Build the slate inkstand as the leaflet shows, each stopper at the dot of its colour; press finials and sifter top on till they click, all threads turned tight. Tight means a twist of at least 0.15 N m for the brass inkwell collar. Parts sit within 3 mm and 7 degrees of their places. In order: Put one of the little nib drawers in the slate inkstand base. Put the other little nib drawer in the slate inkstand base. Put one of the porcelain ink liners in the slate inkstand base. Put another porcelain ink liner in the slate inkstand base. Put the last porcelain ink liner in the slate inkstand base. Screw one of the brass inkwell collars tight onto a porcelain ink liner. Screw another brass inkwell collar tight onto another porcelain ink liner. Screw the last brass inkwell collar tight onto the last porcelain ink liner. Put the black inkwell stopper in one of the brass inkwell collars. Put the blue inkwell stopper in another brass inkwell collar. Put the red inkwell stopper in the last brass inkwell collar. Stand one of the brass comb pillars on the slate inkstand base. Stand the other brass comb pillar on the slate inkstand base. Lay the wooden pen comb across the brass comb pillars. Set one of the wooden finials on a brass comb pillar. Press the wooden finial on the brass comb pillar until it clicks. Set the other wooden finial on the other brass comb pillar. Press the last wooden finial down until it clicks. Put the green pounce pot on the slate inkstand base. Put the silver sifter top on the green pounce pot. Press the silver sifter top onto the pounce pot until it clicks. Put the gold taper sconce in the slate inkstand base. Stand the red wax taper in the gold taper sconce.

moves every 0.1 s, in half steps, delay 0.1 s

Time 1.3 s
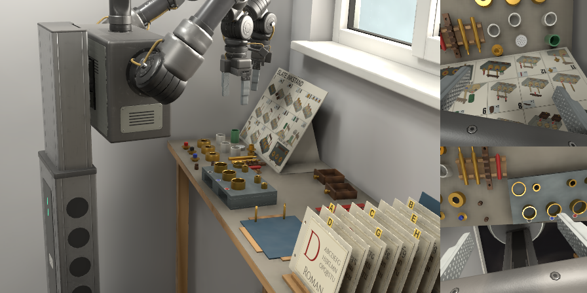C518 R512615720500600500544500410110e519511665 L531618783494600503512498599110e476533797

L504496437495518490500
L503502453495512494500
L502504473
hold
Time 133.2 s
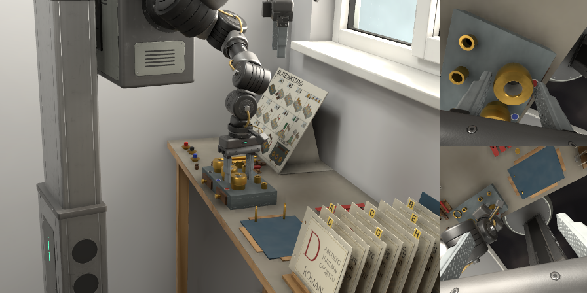C518 R536567643500600500502500400110e543461590 L515662672500600500419500442057e505565725

L500500500500382500500e495508503
L500500500500380500500
L500498500500382500500e503496497
L498500499500382500500e500500500
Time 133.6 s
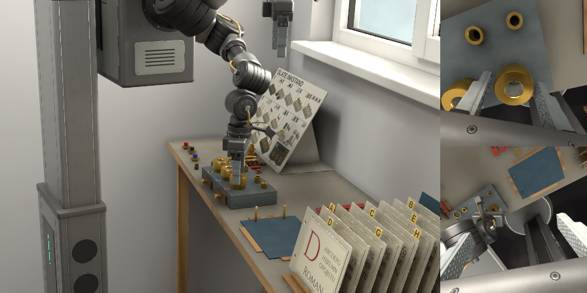C518 R536567643500600500502500400110e543461590 L515662672500600500490500400057e503568726

L500500500500384500500e503494497
L500500500500384500500e501500498
L500500500500382500500e503496497
L500500500500380500500e498506499
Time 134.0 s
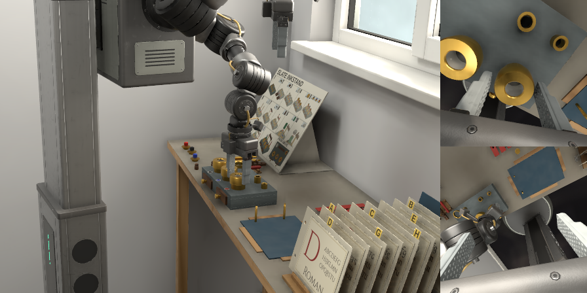C518 R536567643500600500502500400110e543461590 L515662672500600500567500426057e503568726

L500498500500382500500e501498498
L500500500500380500500e500502500
L500500500500382500500e502496499
L498500499500382500500e498506499
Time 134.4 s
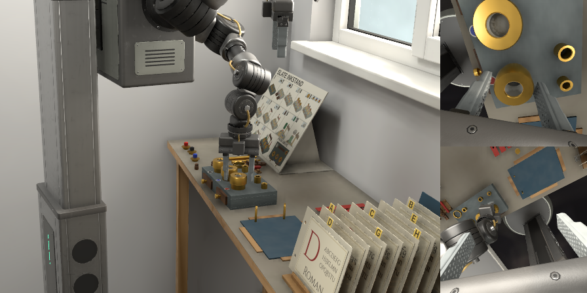C518 R536567643500600500502500400110e543461590 L515662672500600500600500501057e503568726

L500498500500386500500e502494499
L500500500500400500500
L500500500500422500494
L498500499500454500500
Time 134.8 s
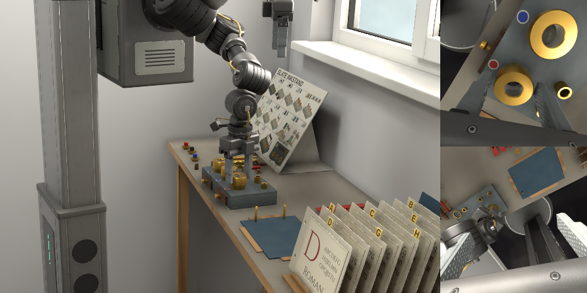C518 R536567643500600501502500400110e543461590 L515662672500600500572500569057e503568726

hold
L500500500500498500494
hold
L500500500500500500494
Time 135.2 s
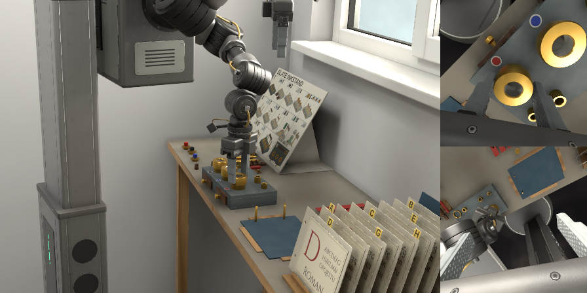C518 R536567643500600500502500400110e543461590 L515662672500600500562500578048e502569726

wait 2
L500500500500508500500
L500500500500548500500e509482497
L500500500500590500500
L500500500500612500500
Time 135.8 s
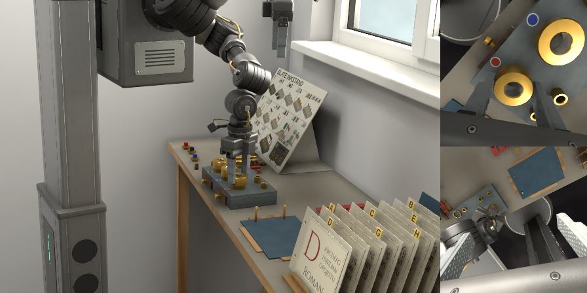C518 R536567643500600500502500400110e543461590 L515662672500600500572500570048e503568726

L498500499500614500500
L498500499500618500500e517466486
L498500499500618500500
L498500499502616501500
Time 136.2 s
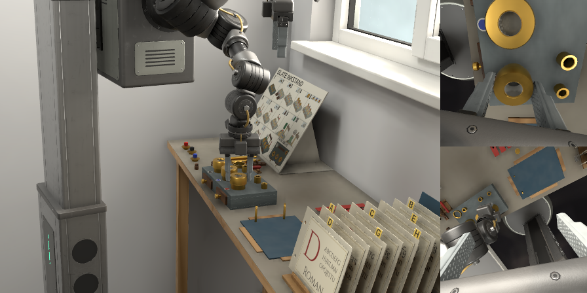C518 R536567643500600500502500400110e543461590 L515662672500600500600500496048e506562724

L498500499502616501500
L498500499500618500500e507486490
L498500499499618502500
L498500499500618500500e501500496
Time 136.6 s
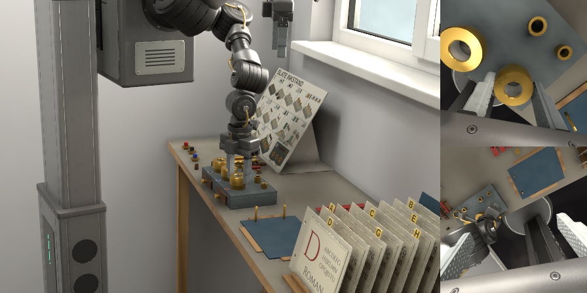C518 R536567643500600500502500400110e543461590 L515662672501600500565500424048e508557722

L498500499500616500500e501502498
L498500499500618500500e499502502
L498500499502616501500e501500496
L498500499502616501500e501500498
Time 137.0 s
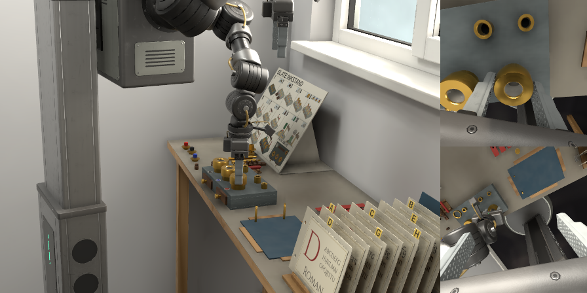C518 R536567643500600500502500400110e543461590 L515662672500600500487500401048e509556721

L498500501500616500500e499500502
L498500501500618500500e500500500
L498498501500618500500e500500500
L498498501500618500500e501498498
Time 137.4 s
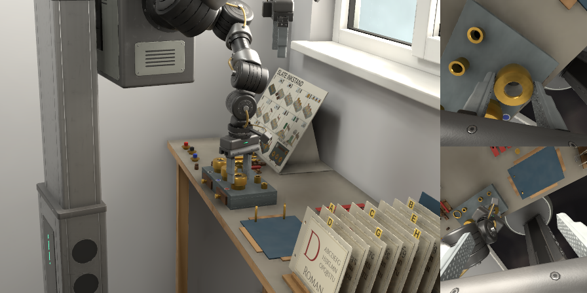C518 R536567643500600500502500400110e543461590 L515662672500600500418500443048e509556721

L498498501500616500500e498506501
L498498501500598500500
L498498501500576500500
L499498502500544500500
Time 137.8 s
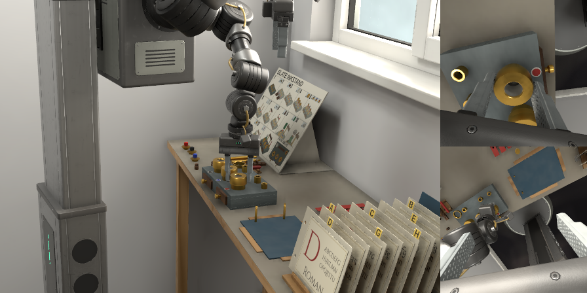C518 R536567643500600500502500400110e543461590 L515662672500600500402500518048e509556721

hold
hold
hold
L499498502501500498510
hold
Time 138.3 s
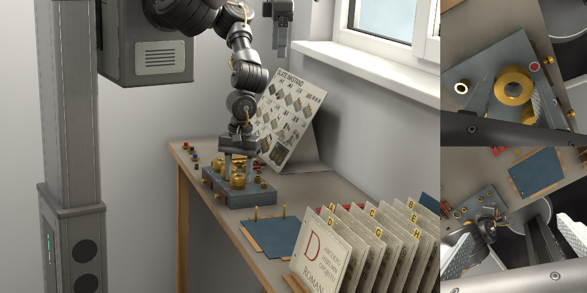C518 R536567643500600500502500400110e543461590 L515662672500600500407500536048e509555720

hold
hold
L501500498500474500500
L501502498500430500500
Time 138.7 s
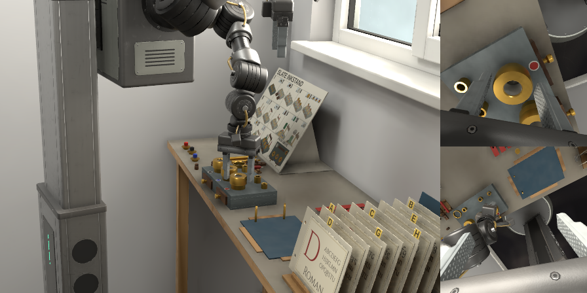C518 R536567643500600500502500400110e543461590 L515662672500600500407500537058e509555720

L500504500500398500500
L498502499500384500500
L500500500500382500500
L500500500500384500500
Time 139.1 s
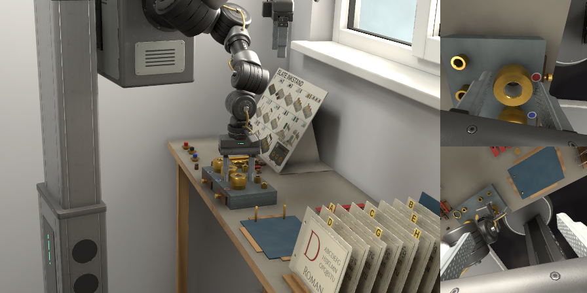C518 R536567643500600500502500400110e543461590 L515662672500600500403500476058e507560723

L500500500500384500500
L500500500500382500500
L498500499500382500500e490520505
L500500500500384500500e498506501
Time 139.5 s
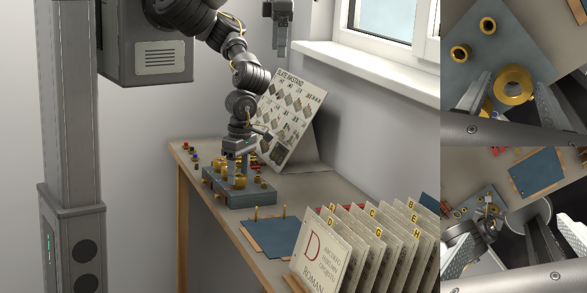C518 R536567643500600500502500400110e543461590 L515662672500600500453500412058e503567725

L500500500500384500500
L500500500500384500500e500500500
L500500500500382500500
L500498500500384500500e503494497
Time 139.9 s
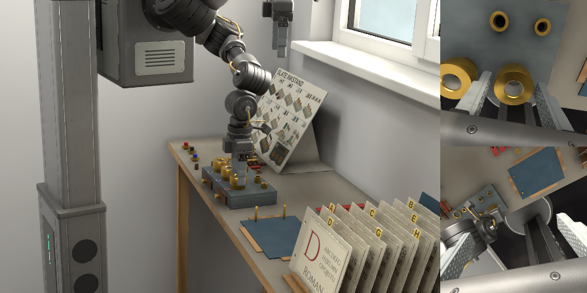C518 R536567643500600500502500400110e543461590 L515662672500600500533500406058e502569726

L498500499500384500500e501500498
L500500500500384500500e506492495
L500500500500382500500e501502498
L500500500500382500500e503496497
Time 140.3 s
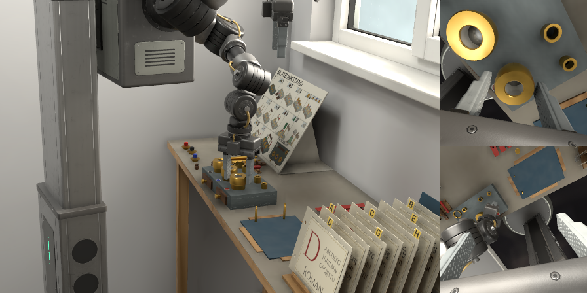C518 R536567643500600500502500400110e543461590 L515662672500600500592500460058e503568726

L500500500500382500500e498504499
L500500500500384500500e502496499
L500500500500392500500
L500498500500410500500e502496499
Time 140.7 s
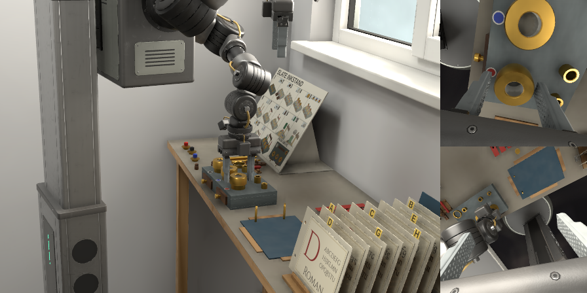C518 R536567643500600500502500400110e543461590 L515662672500600500591500541058e503568726

L500500500500438500494e505488497
L500500500500470500500
hold
L498500501499500502494
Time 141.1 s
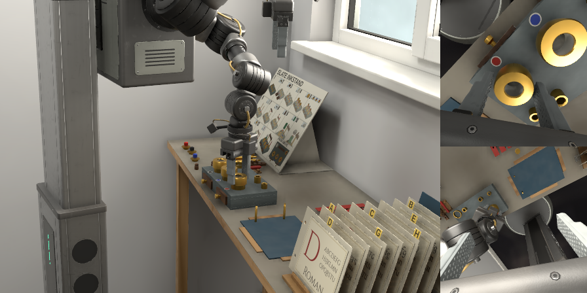C518 R536566643500600501502500400110e543461590 L515662672500600500563500578052e504567725

hold
L498500499500502500494
hold
hold
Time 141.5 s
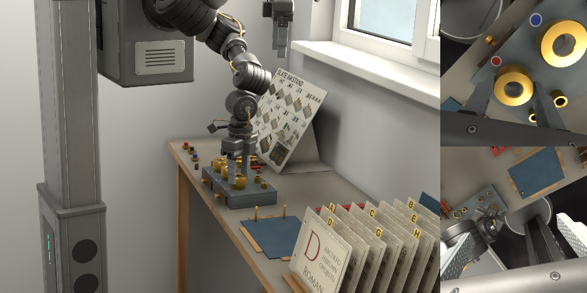C518 R536567643500600500502500400110e543461590 L515662672500600500563500578048e503567725

L498500499500524500500
L498500499500568500500
L498500499500604500500e515472490
L498500499500616500500
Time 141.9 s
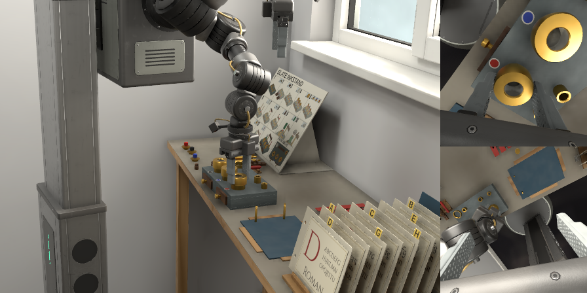C518 R536567643500600500502500400110e543461590 L515662672500600500578500563047e504566725

L498500499500618500500
L498500499500618500500e515466484
L498498499500618500500
L498498499500618500500e507484490
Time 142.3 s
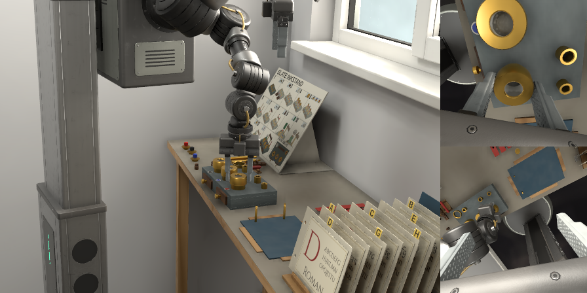C518 R536567643500600500502500400110e543461590 L515662672500600500599500485047e507559722

L498498499500616500500
L498498499500616500500e501500498
L498498499500618500500e500502500
L498498499500618500500e499502502
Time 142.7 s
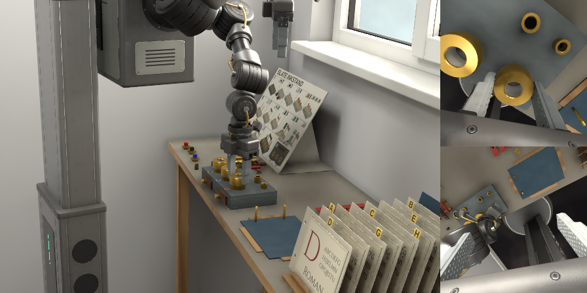C518 R536567643500600500502500400110e543461590 L515662672500600500556500417047e509556721

L498498499501618498500e501498498
L498498499501618498500e501498498
L498498499500618500500e498506501
L498498499500618500500
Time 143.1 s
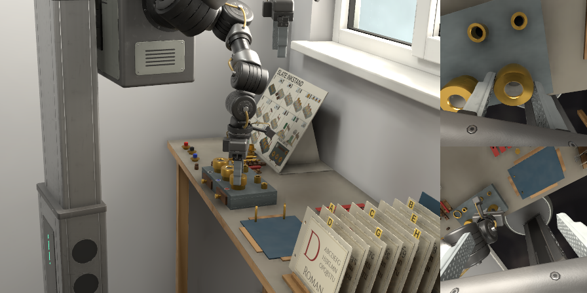C518 R536567643500600501502501400110e543460590 L515662672500600500476500403047e508557721

L498498499500618500500e501500498
L498498499500618500500e501500498
L498498499500616500500e499502504
L498498499500616500500e500502500
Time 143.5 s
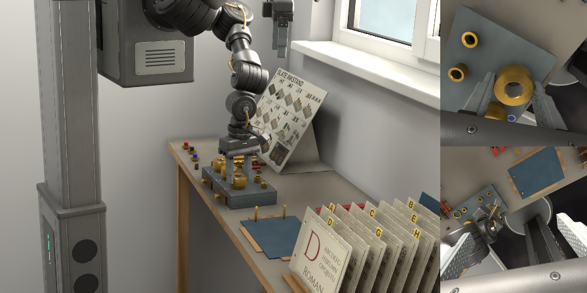C518 R536567643500600500502500400110e543461590 L515662672500600500412500453047e508557721

L498498499500606500500e499502502
L499498498500594500500
L498498499500566500504
L498498499500532500500
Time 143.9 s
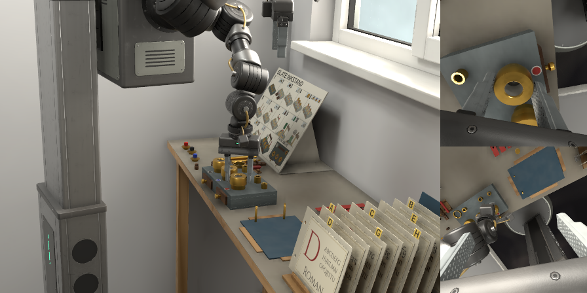C518 R536567643500600500502500400110e543461590 L515662672500600500403500524048e509556721

hold
hold
L498498499500504500504
hold
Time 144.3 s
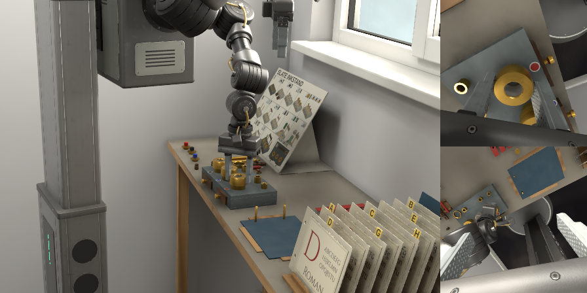C518 R536567643500600500502500400110e543461590 L515662672500600500407500536048e509555720

hold
L498498499500502500510
hold
hold
hold
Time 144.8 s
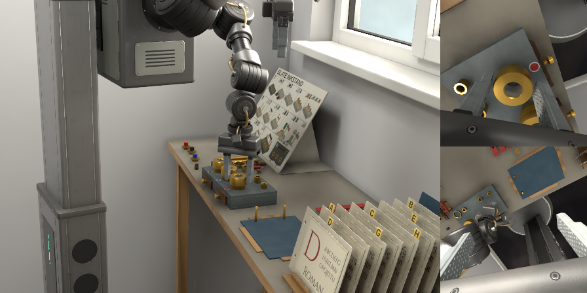C518 R536567643500600500502500400110e543461590 L515662672500600500407500537058e509555720

L500496500
L502482501
L501466504
L493458523500496500500
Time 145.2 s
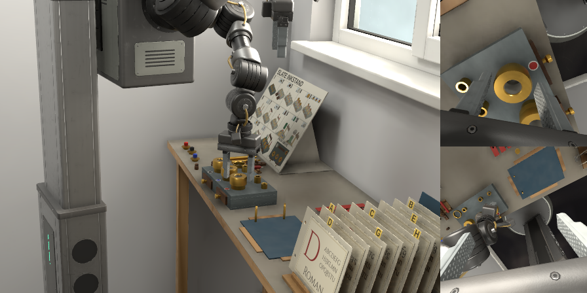C518 R536567643500600500502500400110e543461590 L515660672500600500407500537058e509554720

L483462543500490500500
L474472574500482500500
L467484599500478500473
L463492612500472500500
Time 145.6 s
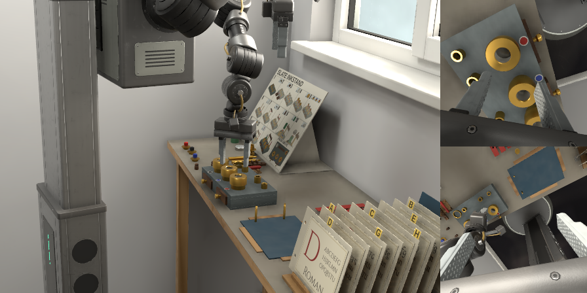C518 R536567643500600501502501400110e543461590 L511653683500600500404500529058e507548730

L460496613500468500500
L460500613500464500500
L461502611500464500500e416506602
L461504611499462502500e404512599
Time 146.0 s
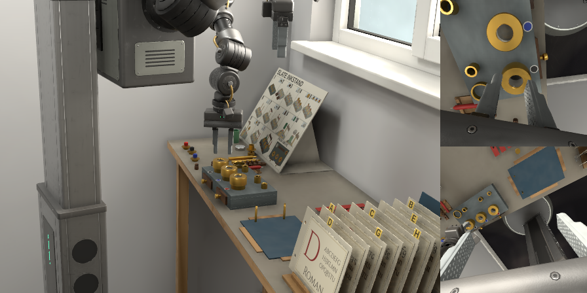C518 R536567643500600501502501400110e543461590 L503652706501600500400501506031e495546752

L461506610499462502500e403506588
L463508612500460500500e401498579
L463510610500460500500
L464510608502460501500
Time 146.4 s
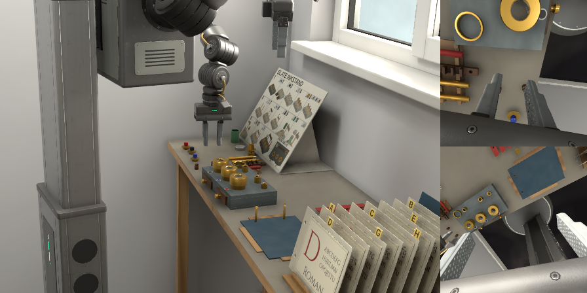C518 R536567643500600500502500400110e543461590 L495653729500600499402500478031e475547771

L462510608502462501500e395510552
L461512610500464500500
L460516613500464500500
L463516612500468500500
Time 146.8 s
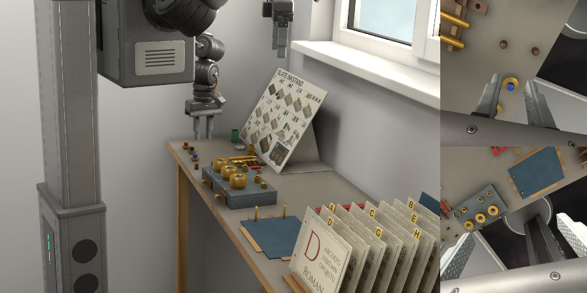C518 R536567643500600501502501400110e543461590 L487656751500600499412499453031e453548782

L464518606501472498500
L468520595502478499500
L474520574502484501500
L484522547500490500500
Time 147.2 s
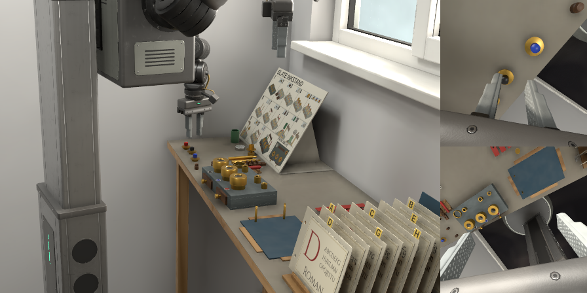C518 R536567643500600500502500400110e543461590 L480660772500600500422500437031e438548786

L493522525
L497516510
hold
hold
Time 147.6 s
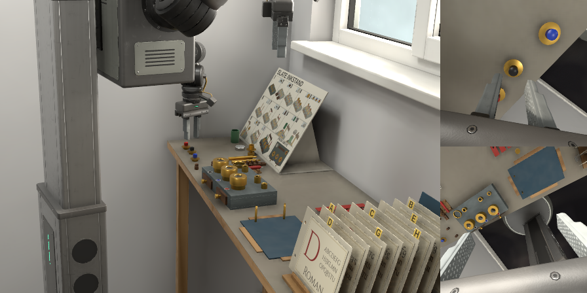C518 R536567643500600500502500400110e543461590 L478664777500600500424500435031e436550786

hold
hold
L502510499500498500500
L502522499
L502532499
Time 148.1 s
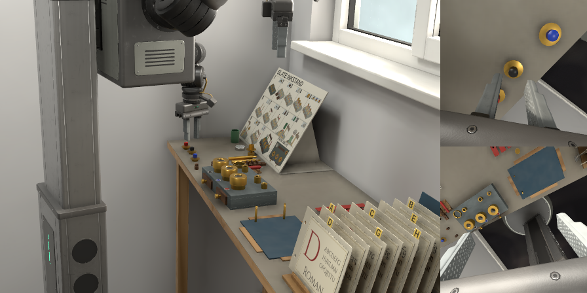C518 R536567643500600500502500400110e543461590 L478665777500600500425500434031e436550786

L501536498
L501534498
L500526500
L500518500
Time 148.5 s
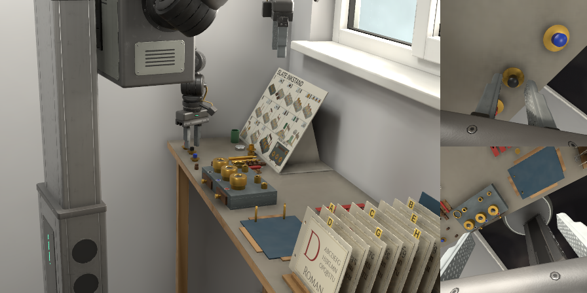C518 R536567643500600500502500400110e543461590 L479672777500600500425500434031e439555785

L501510498
L500504500
hold
L500500500
L501500498500500500477
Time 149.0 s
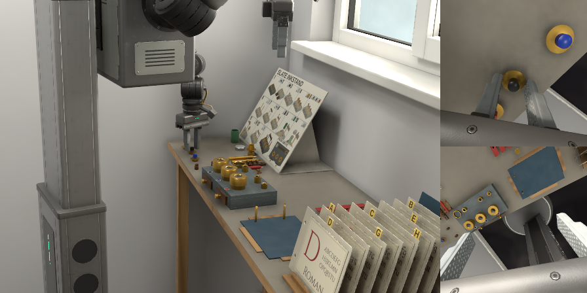C518 R536567643500600500502500400110e543461590 L479674777500600500425500434031e439557784

hold
L500500500
hold
hold
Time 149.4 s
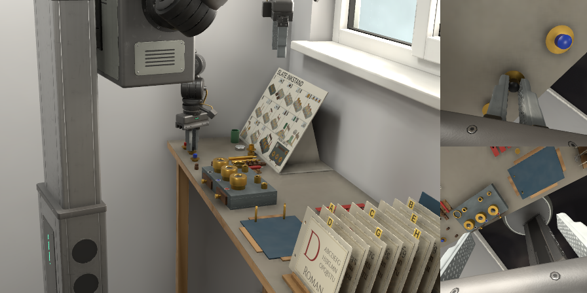C518 R536567643500600500502500400110e543461590 L479674777500600500425500434014e439557784

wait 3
L501484496
L503466490
L512454468500502500500e505472506
L518450441e520472502
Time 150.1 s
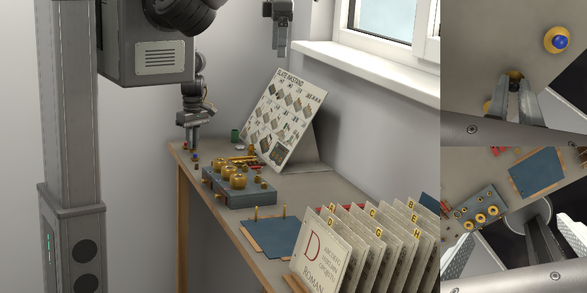C518 R536567643500600500502500400110e543461590 L479671776500600500425500434013e439555785

L528452412500504500500
L534456398500504500500
L539462390499506502500
L538466384499506502500
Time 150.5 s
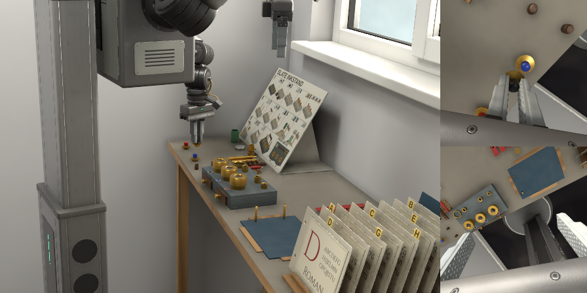C518 R536567643500600500502500400110e543461590 L484661760501600500423500436013e444550784

L538470384500506500500
L538470384500506500500e596498457
L539474382500506500500
L538478386500506500500
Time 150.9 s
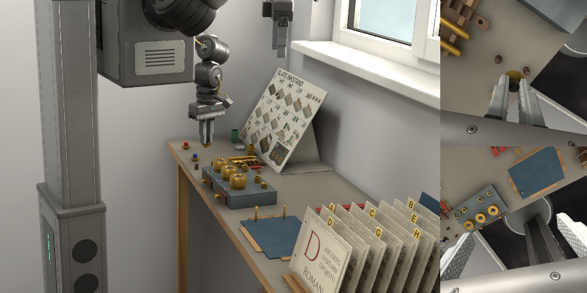C518 R536567643500600500502500400110e543461590 L492655737500600500421500439013e462551778

L534482391499506502500
L531484401
L526490418500504500500
L519496437
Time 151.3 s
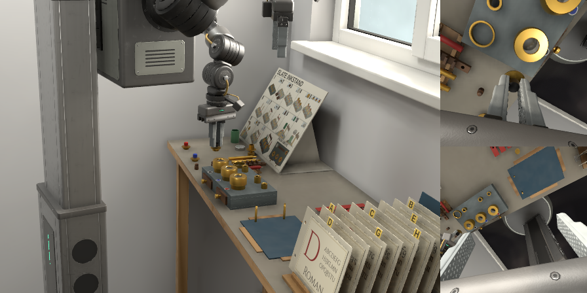C518 R536567643500600500502500400110e543461590 L500651715500600500418500442013e481552765

L511508462
L505516483
L501514496
hold
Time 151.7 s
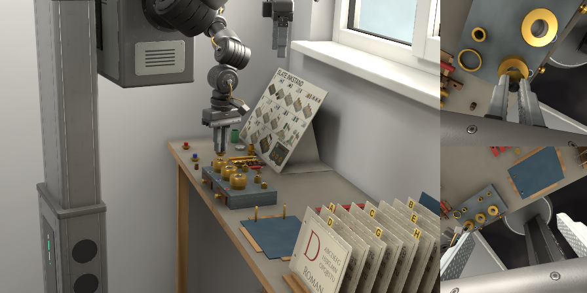C518 R536567643500600500502500400110e543461590 L503652706500600500418500443013e488554757

hold
hold
L500502500
L502504501
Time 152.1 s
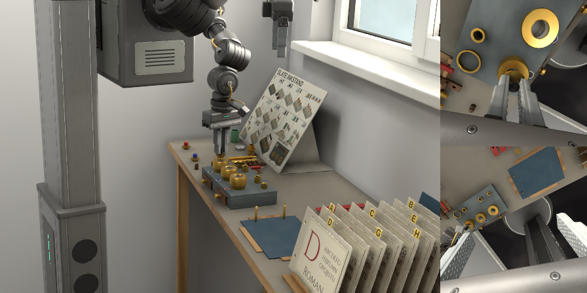C518 R536567643500600500502500400110e543461590 L503652706500600500418500443013e488555757

L502508501
L500510500
L498510499
L500508500
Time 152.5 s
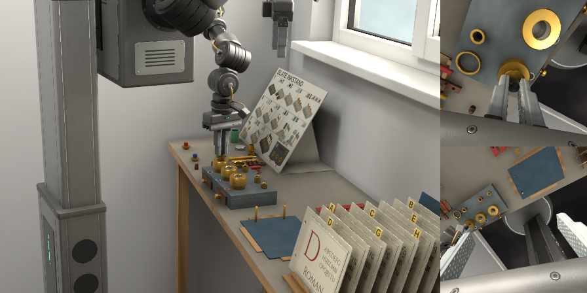C518 R536567643500600500502500400110e543461590 L503654706500600500418500443013e488556757

L500510500
L500512500
hold
hold
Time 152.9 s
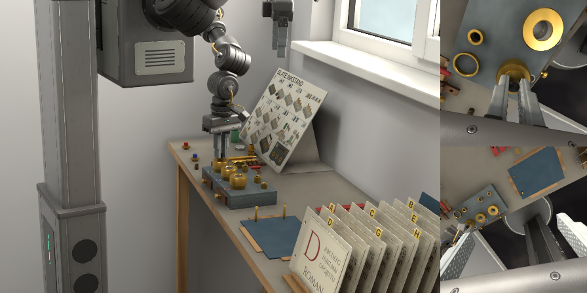C518 R536567643500600500502500400110e543461590 L503656706500600500418500443013e487558757

hold
L500500500500500500511
hold
hold
hold
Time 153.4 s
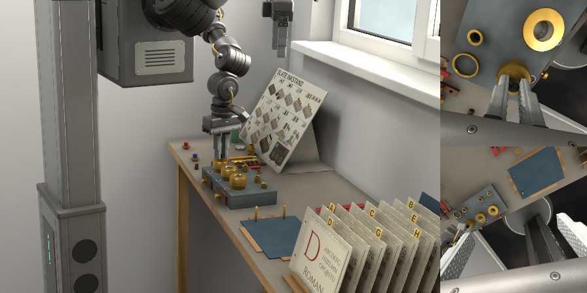C518 R536567643500600500502500400110e543461590 L503657706500600500418500443020e487558757

L500492500
L498476501
L494470515
L484476539500498500500e475472534
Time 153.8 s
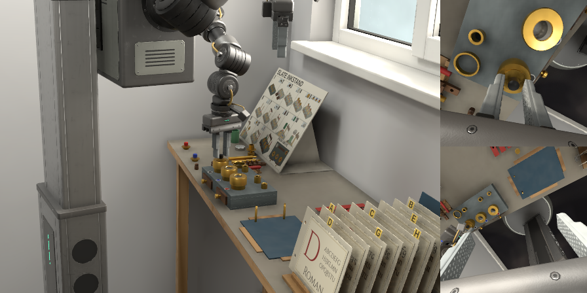C518 R536567643500600500502500400110e543461590 L503655706500600500418500443024e487557757

L473490569500496500506e450474556
L461504597500494500500
L454514614500492500500
L452520621500492500500
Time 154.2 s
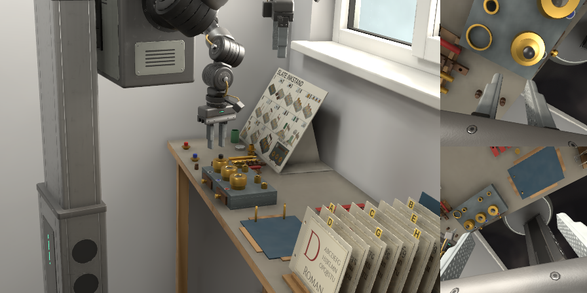C518 R536567643500600501502501400110e543461590 L498652718500600500419500441030e478552767

L452524621500492500500
L452528619500492500500
L456528606500492500500
L463526589
